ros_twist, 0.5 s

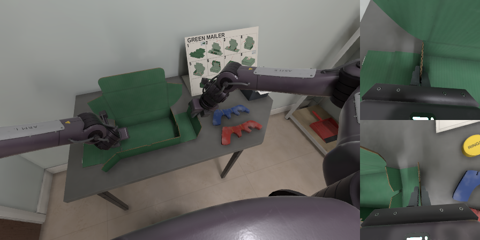R 550 -227 73, 33 21 -92, 0 -97 -23, 6. L 576 128 23, 57 1 -82, 2 -100 0, 2. Base. Head -17 53. Camera 122 -24 649, 58 -18 -80, -30 -96 0

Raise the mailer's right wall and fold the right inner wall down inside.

right_twist: {linear: {x: 0.000, y: -0.001, z: 0.000}, angular: {x: 0.00, y: 0.00, z: -0.01}}
right_gripper: {position: 0.000}
left_twist: {linear: {x: 0.000, y: 0.000, z: 0.000}, angular: {x: 0.00, y: 0.00, z: 0.00}}
left_gripper: {position: 0.000}
cmd_vel: {linear: {x: 0.000, y: 0.000}, angular: {z: 0.000}}
head: {pan: 0.00, tilt: 0.00}
